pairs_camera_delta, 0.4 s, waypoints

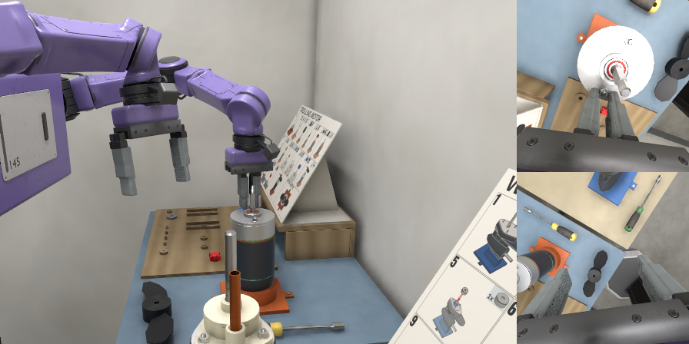R -164 14 714, 13 98 14, -66 19 -73, 94. L -21 67 983, 0 97 26, -93 9 -36, 15. Base. Camera 535, 0 -97 -26

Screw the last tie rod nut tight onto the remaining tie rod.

R: position x=+0 y=+0 z=+0 | L: position x=-5 y=+1 z=-5 rotation rx=+0.2 ry=-40.8 rz=-10.9 | base forward=+0 left=+0 turn_left=+0.0
